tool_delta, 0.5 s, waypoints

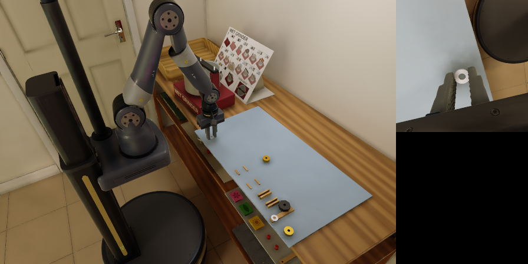R 3 795 904, 0 100 0, -90 0 -43, 21. Base. Camera 841, -5 65 76, 100 7 0

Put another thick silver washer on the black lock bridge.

R388429360500500495479
